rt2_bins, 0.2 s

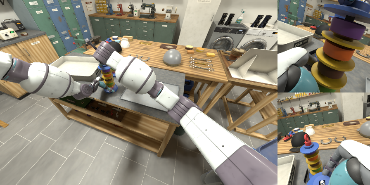R 858 200 244, 38 55 -75, 83 -56 1, 26, tips 24 25 153, 22 88 155, 9 56 79. L 858 206 51, 37 -67 -64, -91 -41 -10, 119, tips 21 14 152, 30 -130 154, 6 -130 154. Base. Head -2 45. Camera 209 -3 600, 71 -3 -70, -4 -100 0

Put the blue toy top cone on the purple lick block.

0 128 128 123 128 128 128 231 128 128 128 128 128 128 128 128 128 128 128 128 128 128 128 0 128 128 128 128 128 128 128 128 128 128 128 128 128 128
